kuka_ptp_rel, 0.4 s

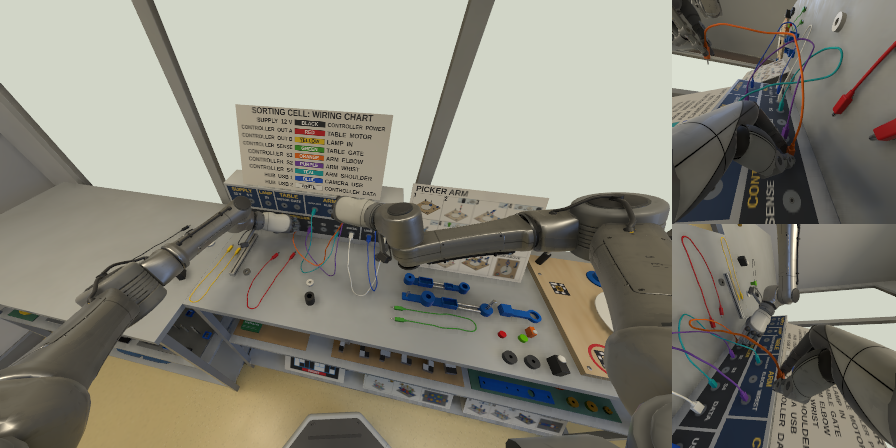R joints 66 55 -88 123 -8 -46 39, 633 -49 1063, 78 -4 -63, 21 96 20, 0, tips 17 40 134, 18 60 136, 7 48 68, -11 46 60. L joints 46 36 -43 66 112 -45 -116, 774 139 867, 63 -34 -70, 28 94 -20, 0, tips 17 -41 134, 17 -61 136, 7 -49 68, -12 -47 60. Torso joints 798. Base. Camera 137 -2 1500, 72 -3 -70, -3 -100 0

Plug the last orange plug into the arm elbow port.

R: PTP_REL {A1 0.00, A2 -0.05, A3 0.01, A4 -0.21, A5 0.05, A6 0.18, A7 0.00}
R: GRIP(0.1)
L: PTP_REL {A1 0.52, A2 -0.73, A3 0.39, A4 -1.68, A5 0.17, A6 -0.71, A7 -0.81}
